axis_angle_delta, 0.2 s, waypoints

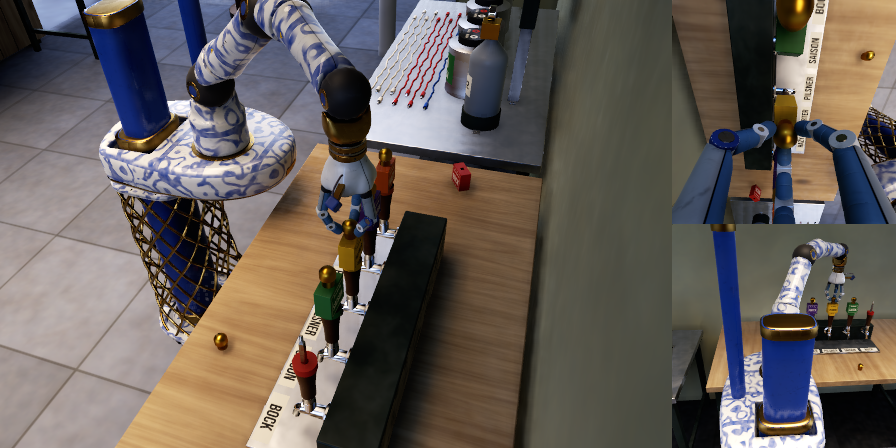R 522 -337 308, 1 0 -100, -90 44 -1, 25, tips 0 -19 147, 18 12 148, -18 10 147. Base. Camera 766 -1020 941, -28 70 -66, 94 34 -4

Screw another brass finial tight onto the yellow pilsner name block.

position: 0.0 0.0 0.0; rotation: -0.03 -0.02 -1.00 3.0; gripper: 2.7; thumb: 0.0 -0.2 -0.1; index: 0.1 0.1 -0.1; middle: -0.2 0.1 -0.1
base: 0.0 0.0 0.0
